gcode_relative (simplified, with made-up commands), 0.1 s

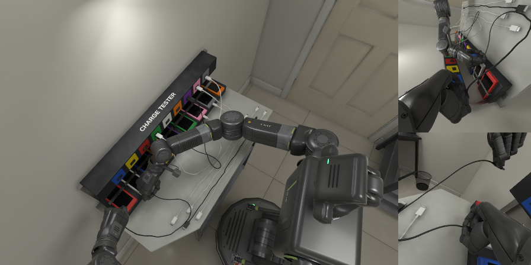R 567 88 52, -11 17 -98, 37 92 12, 0, tips 16 39 106, 19 52 109, 7 45 64, -10 43 57, -22 42 52. L 630 226 198, 69 -16 -71, 23 97 0, 5, tips 17 -33 106, 18 -60 108, 6 -45 63, -10 -43 56, -22 -42 50. Base. Camera 292 243 1049, 17 -44 -88, -94 -35 -1

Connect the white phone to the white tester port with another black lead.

T2 G91 G1 X0.0 Y0.2 Z0.5 A0.0 B0.0 C0.0 S0.0
